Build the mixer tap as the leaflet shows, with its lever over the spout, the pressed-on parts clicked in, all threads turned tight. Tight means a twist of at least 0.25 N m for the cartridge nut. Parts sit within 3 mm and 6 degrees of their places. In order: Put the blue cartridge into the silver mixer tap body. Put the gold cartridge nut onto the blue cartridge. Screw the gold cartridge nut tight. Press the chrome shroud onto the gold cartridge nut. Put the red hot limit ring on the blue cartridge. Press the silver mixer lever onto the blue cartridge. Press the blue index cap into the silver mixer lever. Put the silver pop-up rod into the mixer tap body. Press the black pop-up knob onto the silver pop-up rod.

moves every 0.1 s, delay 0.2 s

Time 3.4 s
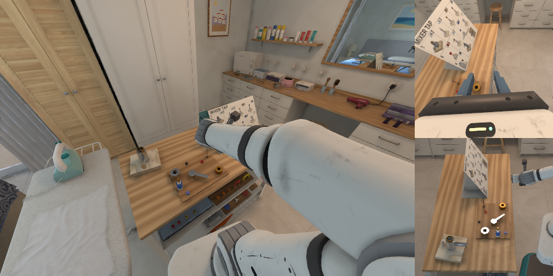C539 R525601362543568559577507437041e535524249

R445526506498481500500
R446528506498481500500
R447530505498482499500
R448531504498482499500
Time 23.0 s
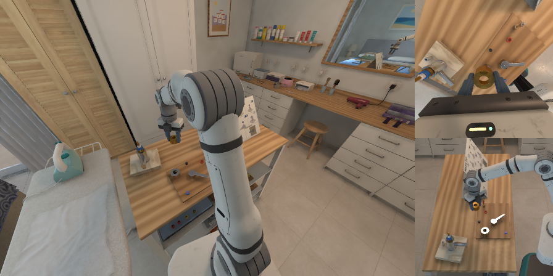C539 R452617388500600500599500484044e499530314

R441500509500474501500
R441505510500474501500
R441508510500475501500
R442509509500475501500
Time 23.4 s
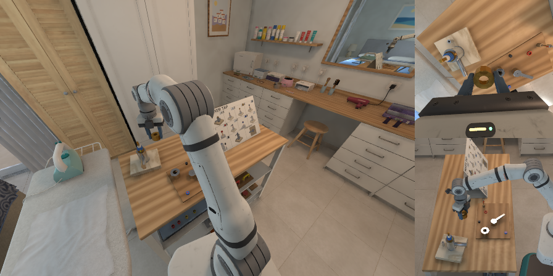C539 R431616391500600500599500516044e489536320

R443510508500476500500
R455516507500481500500
R474526505501489501500
R491528502501495501500
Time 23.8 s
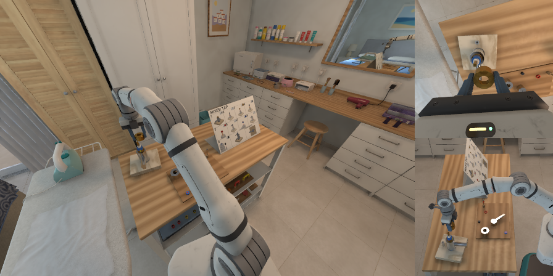C539 R408620395501600499587500548044e474550328

R499522500
R500513499
R500506500
hold
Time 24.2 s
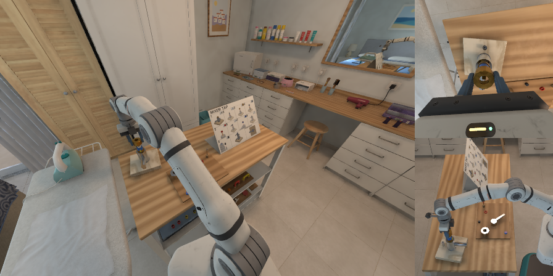C539 R403630395500600500584500555044e468557331

hold
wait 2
R501505500
R501511500
R501516500
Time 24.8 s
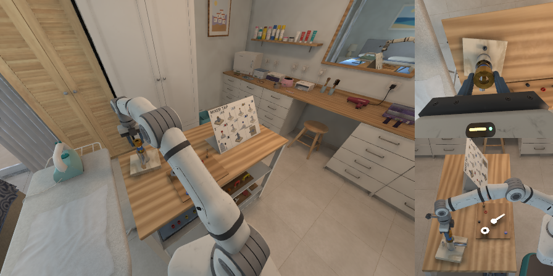C539 R403631395500600500584500554044e468557331

R500516499
R500513499
R500509499
R500507500
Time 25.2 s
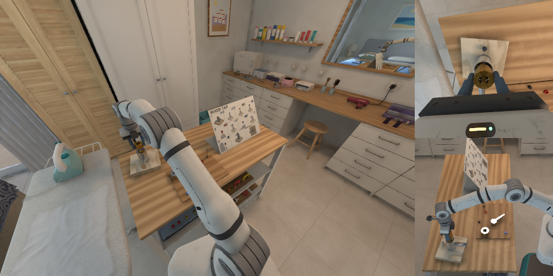C539 R403636396500600500584500554044e468558332

R500509500
R500510501
hold
R500510501500500500500
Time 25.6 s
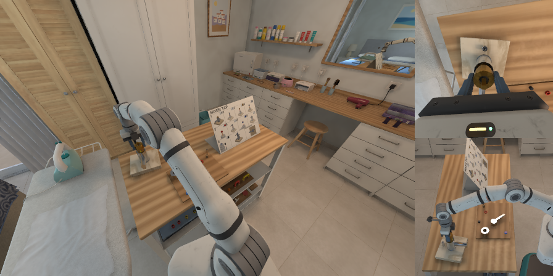C539 R403638396500600500584500554044e467559332

R500509500
hold
R500509500500512500500
R500509501500534500500
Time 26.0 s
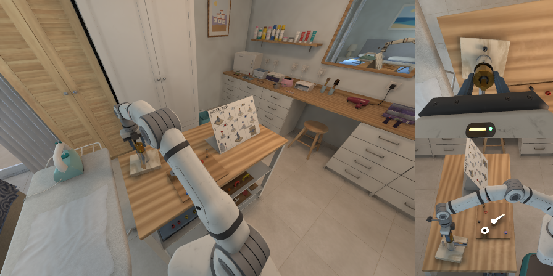C539 R403638396500600499584501554044e467559332

R499509500500552500500
R498509500500559500500
R498509499501560500500
R499508499501560499500
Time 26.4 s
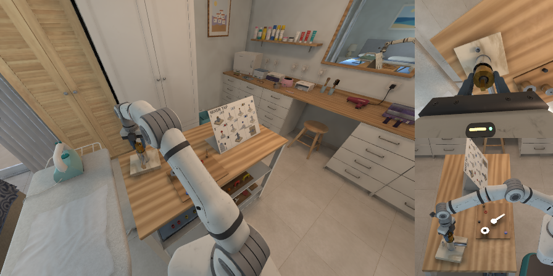C539 R403638396499600499600501509044e467559333

R500503500500560499500
R502500500500560500500
R502500501500560500500
R502500501500560499500
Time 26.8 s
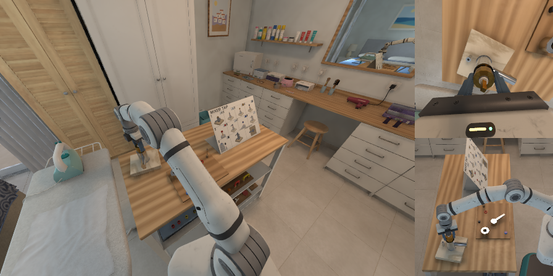C539 R403640395499600500574501433044e467559332

R502500502499560499500
R501500502500559499500
R501500501500559500500
R500500500500560500500
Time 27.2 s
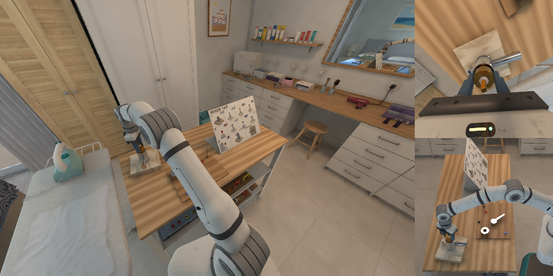C539 R403640396500600500500500400044e467559332

R500500500500560500500
R500500499500560499500
R501500499500559500500
R502500499500559500500
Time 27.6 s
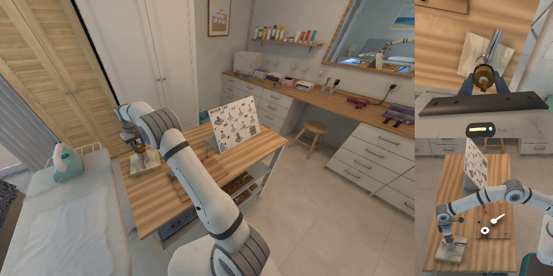C539 R403640396500600500427500432044e467559332

R502500499500559500500
R503500500500560499500
R502500500500560499500
R502500501500560499500
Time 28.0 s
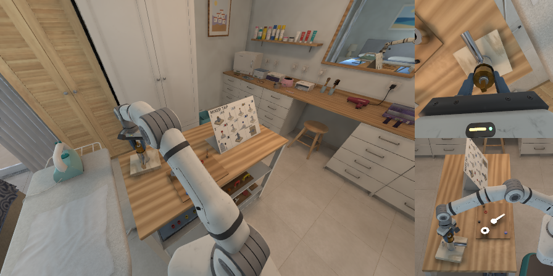C539 R403640395500600500401500517044e467559332

R501500501500560499500
R500500501500560499500
R499500500500559500500
R499500499501559500500
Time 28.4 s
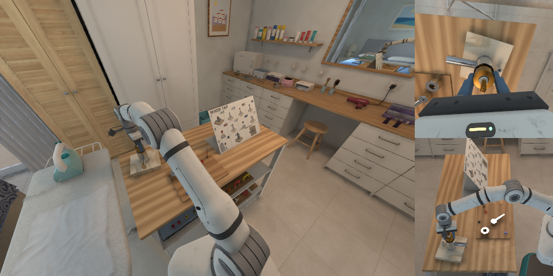C539 R403640396501600499437501578044e467559332

R500500499501559500500
R500500500500560499500
R501500500500548500500
R501500500500526500500
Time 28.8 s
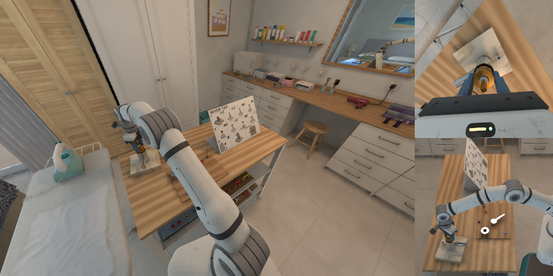C539 R403640395500600500514500599044e467559332

hold
hold
hold
R501501500500500499512
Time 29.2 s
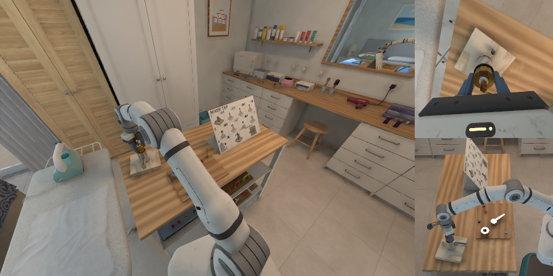C539 R403640395499600499546501589044e467559332

hold
hold
R500500500
hold
hold
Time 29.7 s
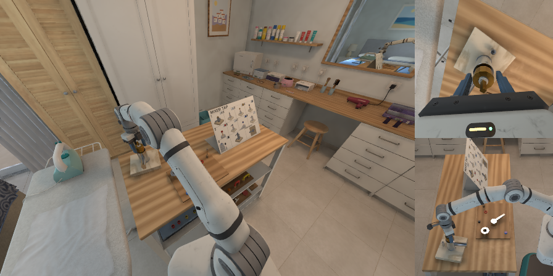C539 R403640395500600499546500589056e467559332

R500500500500487500500
R500500500500465501500
R500500500500448501500
R501499500500442500500
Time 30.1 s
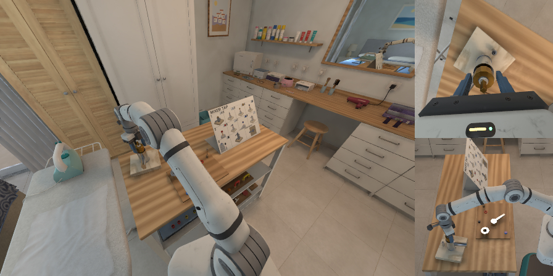C539 R403640395500600499535500594056e467559332

R501499500500441500500
R500500499500440500500
R500500500500440500500
R500499500500441500500
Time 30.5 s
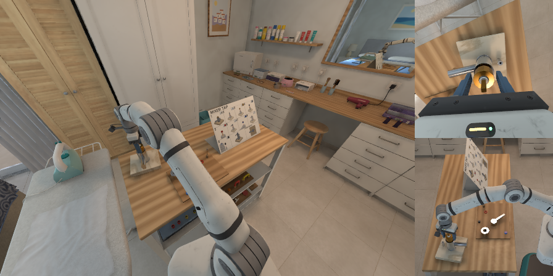C539 R403640395500600500458500591056e467559332

R500499500499441500500
R500500500499440500500
R500500500500440500500
R500500500500441501500
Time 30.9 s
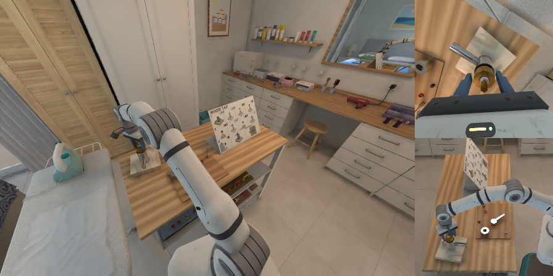C539 R403640395501600500402501521056e467559332

R500499499500441501500
R501499500500440500500
R500499500500440500500
R500500500500441500500
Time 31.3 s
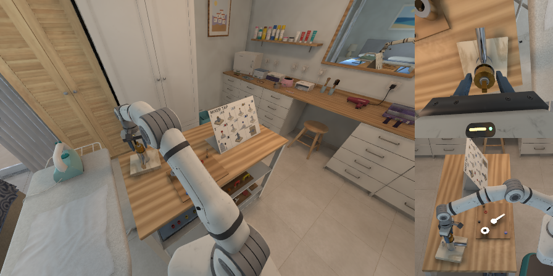C539 R403640395500600501418500442056e467559332

R500500500500441500500
R500500500500440500500
R500499499500440500500
R500500499500441500500
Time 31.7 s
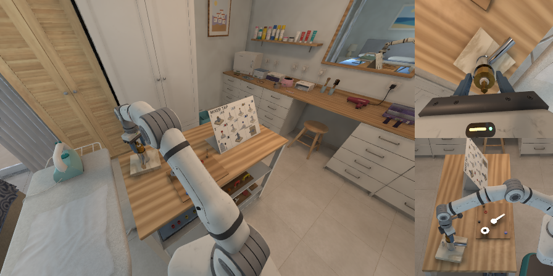C539 R403640396500600501476501403056e467559332

R500499500500441500500
R500500500500440500500
R500500500500440500500
R500500499500441500500
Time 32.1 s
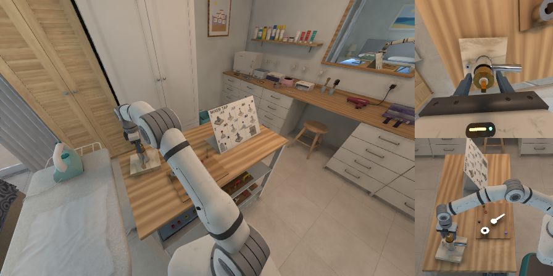C539 R403640396500600500555501417056e467559332

R500499500500441501500
R500499500499440501500
R501499500500440500500
R501500500500441500500
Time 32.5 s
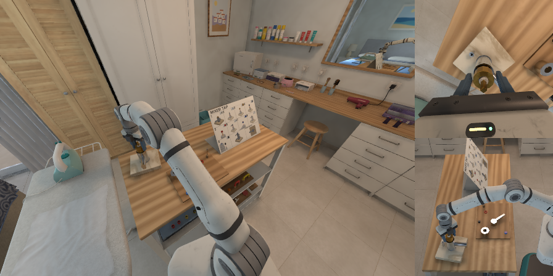C539 R403640395499600500600501494056e467559332

R500500500500453500500
R500500500500475500500
R500500500500492500500
hold
